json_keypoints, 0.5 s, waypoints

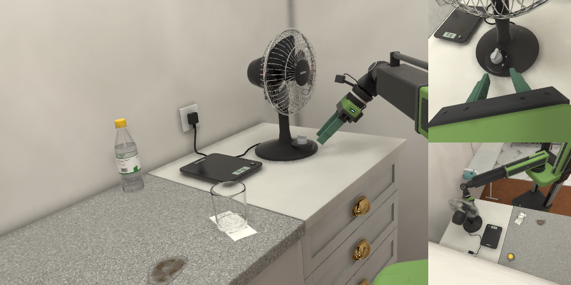R 908 56 55, 17 66 -73, 97 -24 0, 50. Camera -302 375 462, 95 2 -30, -2 -99 -12
{"arm": {"points": [887.5, -23.4, 142.7, 873.6, 64.8, 55.0, 941.8, 47.8, 55.4]}}

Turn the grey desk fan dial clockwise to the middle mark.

{"arm": {"points": [901.6, 37.7, 143.4, 888.2, 126.3, 56.2, 956.3, 109.4, 56.7]}}
